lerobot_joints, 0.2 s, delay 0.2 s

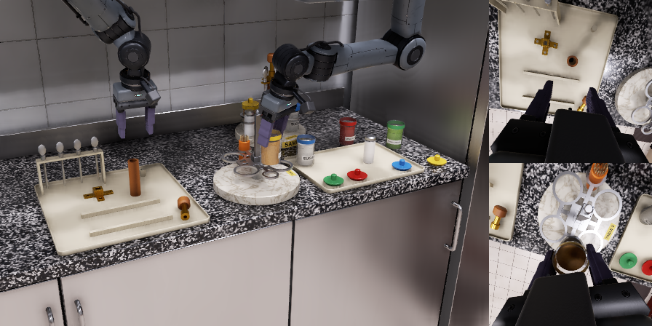R joints 16 19 -96 116 6 -90 63, 143 59 1008, 23 11 -97, 46 -89 0, 53. L joints 12 88 -63 130 -35 -37 112, 252 375 1041, 21 0 -98, 0 -100 0, 59. Torso joints 682. Base. Camera -1056 720 1522, 83 -41 -39, -44 -90 1
{"right_j1.pos": 15.9, "right_j2.pos": 18.8, "right_j3.pos": -96.4, "right_j4.pos": 115.7, "right_j5.pos": 6.1, "right_j6.pos": -90.3, "right_j7.pos": 63.3, "right_grip.pos": 56, "left_j1.pos": 12.3, "left_j2.pos": 87.7, "left_j3.pos": -62.6, "left_j4.pos": 129.7, "left_j5.pos": -35.3, "left_j6.pos": -36.6, "left_j7.pos": 111.7, "left_grip.pos": 62, "t1.pos": 681.8, "forward.pos": 0.0, "left.pos": 0.0, "turn_left.pos": 0.0}

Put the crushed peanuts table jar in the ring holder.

{"right_j1.pos": 10.1, "right_j2.pos": 11.5, "right_j3.pos": -85.8, "right_j4.pos": 106.9, "right_j5.pos": -1.2, "right_j6.pos": -86.1, "right_j7.pos": 47.9, "right_grip.pos": 46, "left_j1.pos": 12.2, "left_j2.pos": 87.8, "left_j3.pos": -62.7, "left_j4.pos": 129.7, "left_j5.pos": -35.2, "left_j6.pos": -36.5, "left_j7.pos": 111.6, "left_grip.pos": 62, "t1.pos": 681.9, "forward.pos": 0.0, "left.pos": 0.0, "turn_left.pos": 0.0}
